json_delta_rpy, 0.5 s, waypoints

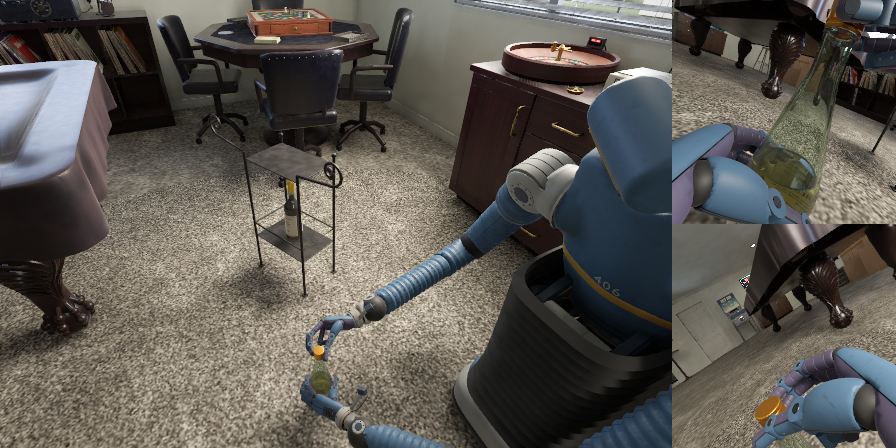R 669 -361 284, 72 66 -21, 69 -72 7, 29, tips 14 22 146, 23 66 142, 5 65 143, -9 34 60. L 655 -370 109, -31 -86 -41, -92 38 -11, 74, tips 14 -1 146, 22 -89 143, 6 -91 144, -11 -95 138. Camera 906 259 1270, -34 -73 -60, -91 42 0

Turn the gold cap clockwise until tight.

{"right": {"position": {"x": 0.9, "y": 1.5, "z": -1.3}, "rotation": {"roll": 0.1, "pitch": 0.0, "yaw": -18.3}, "grip": 0.12, "thumb": {"thumb_x": 3.6, "thumb_y": 41.8, "thumb_z": -6.1}, "index": {"index_x": -2.6, "index_y": -24.5, "index_z": -9.3}, "middle": {"middle_x": 0.1, "middle_y": -24.7, "middle_z": -12.6}, "ring": {"ring_x": 0.0, "ring_y": 0.8, "ring_z": -2.0}}, "left": {"position": {"x": -0.1, "y": -0.5, "z": -0.2}, "rotation": {"roll": 0.0, "pitch": 0.2, "yaw": -0.3}, "grip": 0.51, "thumb": {"thumb_x": 2.1, "thumb_y": -35.6, "thumb_z": 1.1}, "index": {"index_x": -1.9, "index_y": 29.2, "index_z": -4.6}, "middle": {"middle_x": -0.1, "middle_y": 16.5, "middle_z": -3.3}, "ring": {"ring_x": -0.2, "ring_y": 7.9, "ring_z": -0.3}}}
